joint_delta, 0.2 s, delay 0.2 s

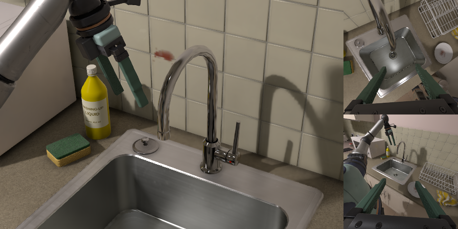R joints 74 47 -3 139 -64 84 26, 248 -93 1320, 29 87 -40, 95 -31 2, 80. L joints -2 97 45 79 99 -115 -163, 342 547 1250, 32 -10 -94, 31 -93 20, 80. Torso joints 391. Camera 187 -329 1779, 22 81 -55, 96 -27 -2

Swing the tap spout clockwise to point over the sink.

R493501503504499499499500 L648507346524525505510500 T502
